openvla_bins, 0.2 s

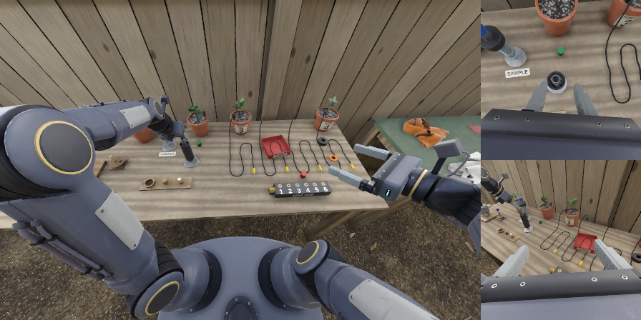R 280 -2 419, -57 -37 74, 79 -49 36, 110. L -253 -100 675, 7 16 99, 99 13 -9, 44. Base. Head -1 52. Camera 683, 0 -61 -79

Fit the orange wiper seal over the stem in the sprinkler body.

128 128 128 128 128 128 255 155 125 133 132 127 130 102 128 128 128 128 128
